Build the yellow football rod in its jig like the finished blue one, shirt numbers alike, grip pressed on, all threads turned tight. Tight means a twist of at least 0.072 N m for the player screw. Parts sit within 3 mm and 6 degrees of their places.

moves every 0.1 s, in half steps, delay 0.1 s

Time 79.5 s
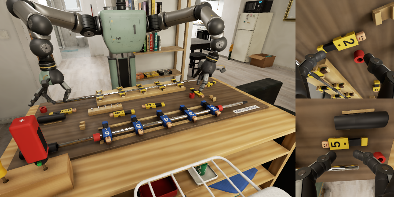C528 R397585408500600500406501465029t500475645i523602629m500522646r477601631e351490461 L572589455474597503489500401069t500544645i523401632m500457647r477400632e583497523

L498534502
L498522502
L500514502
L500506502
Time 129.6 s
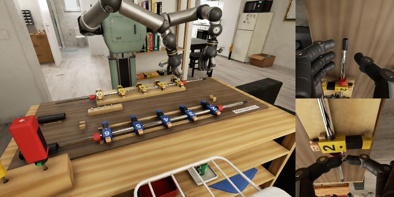C528 R545587484527596510465500594005t500486629i523591638m500509631r477591638e456484468 L592579496492600497535500406034t500527645i523475646m500475647r477475646e597496569

R499508494
R499510496
R498508500
R498508500
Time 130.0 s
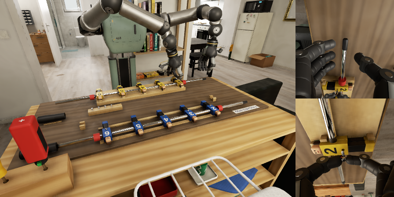C528 R545589483527596510465500594005t500486629i523591638m500509631r477591638e457486467 L592579496492600497535500406034t500527645i523475646m500475647r477475646e597496569

R498508500
R498510500
R498510500
hold
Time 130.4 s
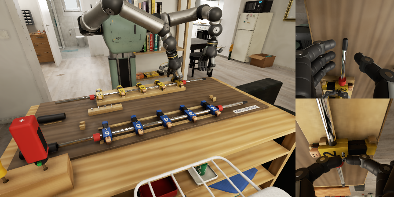C528 R545591483527596510465500594005t500486629i523591638m500509631r477591638e457487467 L592579496492600497535500406034t500527645i523475646m500475647r477475646e597496569

hold
hold
hold
hold
R498498498
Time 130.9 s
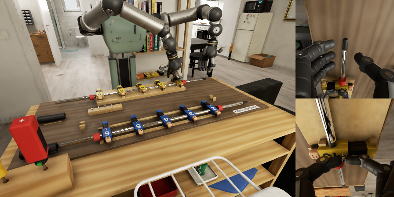C528 R545592483527596510465500594005t500486629i523591638m500509631r477591638e458488467 L592579496492600497535500406034t500527645i523475646m500475647r477475646e597496569

hold
hold
hold
Rm500499499
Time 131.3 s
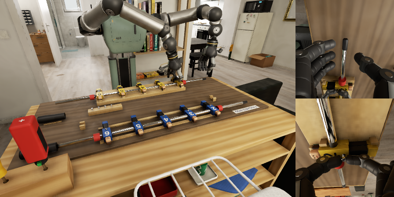C528 R545592483527596510465500594005t500486629i523591638m500509631r477591638e458488467 L592579496492600497535500406034t500527645i523475646m500475647r477475646e597496569

Rt500500501m500499500
Rt500499500m500501500
hold
Rt500498500m500501500
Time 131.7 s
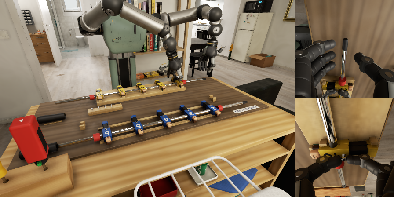C528 R545592483527596510465500594007t500486629i523591638m500510631r477591638e458488467 L592579496492600497535500406034t500527645i523475646m500475647r477475646e597496569

Rm500501500
Rt500495500i500501500m500505500r500501500
R497492503i500506496m500506500r500506496
R497472503t500497500i500508494r500508494
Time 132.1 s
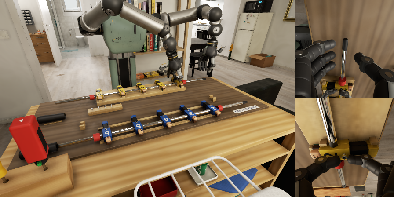C528 R545592483527596510465500594013t500483629i523592637m500513631r477593637e458488467 L592579496492600497535500406034t500527645i523475646m500475647r477475646e597496569

R491454496500504500500t500499500i500508494r500508494
R459462472499530504500t500501500i500506495r500506495e469470489
R424478447499558506500i500504497e451474472
R405492433500570508500r500502498e440486462
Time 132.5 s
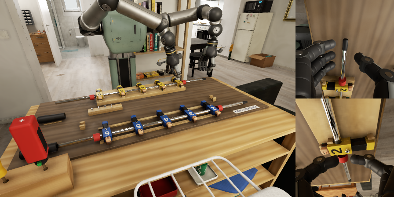C528 R540585479526596505480500598018t500481629i523601631m500517631r477601631e454483466 L592579496492600497535500406034t500527645i523475646m500475647r477475646e597497569

R400500428502574510500i500502498e440494462
R400504428502576510500e445502465
R404504430502576510500e446502469
R404504430504576509500e446504471
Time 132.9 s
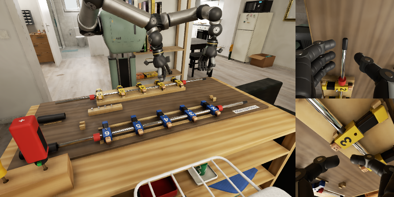C528 R518585463520598493535500594017t500482629i523602630m500517631r477601631e440481458 L592579496492600497535500406034t500527645i523475646m500475647r477475646e597497569

R402504430506574509500e445506474
R402504428506574507500e441510474
R399504425508576506500e437512475
R403504426507574505500
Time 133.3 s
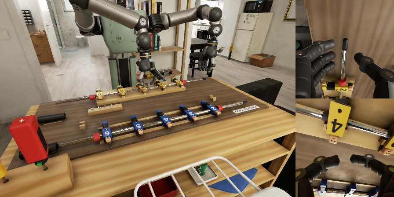C528 R497586447509599489580500560017t500482629i523602629m500517631r477601631e426482451 L592579496492600497535500406034t500527645i523475646m500475647r477475646e597497570

R404504428509576504500
R399504427509578504500
R399502425509576502500e431516487
R404502428508572500500e432514491
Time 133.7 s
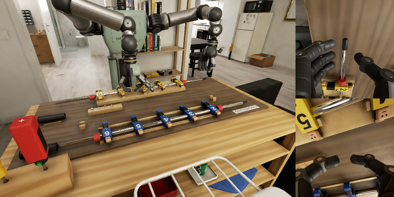C528 R476587431500600493600500506017t500482629i523603629m500517631r477601631e410486446 L592579496492600497535500406034t500527645i523475646m500475647r477475646e597497570

R409504433508568498500e435520492
R419508442508560498500e445522494
R437510457504546499500e462520496
R461512472502528500500e479518497
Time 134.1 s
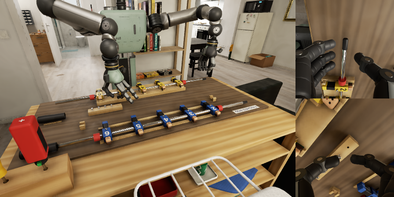C528 R458589417500600499591500459017t500482629i523603629m500517631r477601631e396489445 L592578496492600497535500406034t500527645i523475646m500475647r477475646e597497570

R481514488500512500500e493512497
R493510497
R496502501500500500500
hold
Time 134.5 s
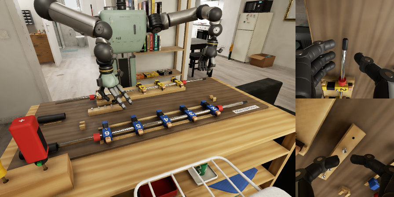C528 R454591414500600500587500451017t500482629i523603629m500517631r477601631e392492444 L592579496492600497535500406034t500527645i523475646m500475647r477475646e597497570

hold
R500510502
R502520502
R500526502
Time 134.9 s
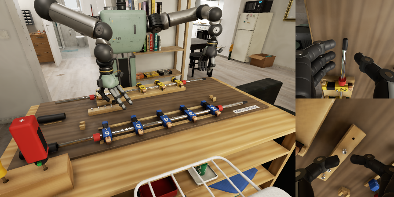C528 R454593415500600500587500451017t500482629i523603629m500517631r477601631e392492444 L592579496492600497535500406034t500527645i523475646m500475647r477475646e597497570

R498526500500500498500
R496520501
R496512501
hold
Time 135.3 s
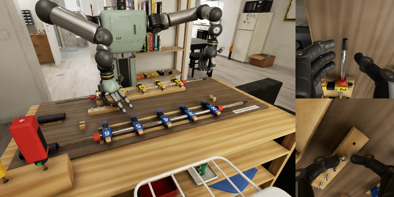C528 R455598414500600500587500451017t500482629i523603629m500517631r477601631e393496443 L592579496492600497535500406034t500527645i523475646m500475647r477475646e597497570

hold
hold
R498500502t500503500m500496500r500502498
Rt500505500m500494500
hold
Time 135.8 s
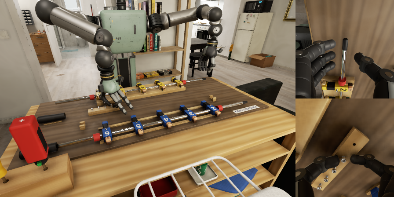C528 R455598414500600500587500451016t500483629i523603629m500516631r477601631e393496443 L592579496492600497535500406034t500527645i523475646m500475647r477475646e597497570

Rt500504500m500494500
Rt500503500m500494500
Rt500499500m500498499
Rt500500498i500497503m500497497r500501499
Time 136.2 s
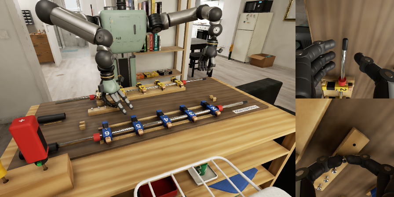C528 R455598415500600500587500451006t500487630i523603629m500510632r477600631e393496443 L592579496492600497535500406034t500527645i523475646m500475647r477475646e597497570

Ri500494505r500499501
R498494500t500503498m500496498r500498502
R498484500m500497499r500498502
R498464500i500496503
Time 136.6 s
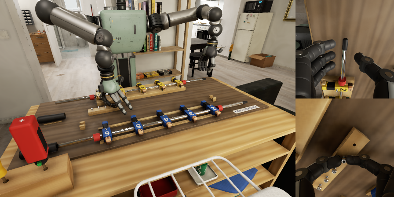C528 R455598414500600500587500451006t500486628i523598633m500509630r477599633e393496443 L592579496492600497535500406034t500527645i523475646m500475647r477475646e597497570

R501448506i500495503r500498501
R527444529e518470506
R554454555e538470506
R574472573i500499501e556482502
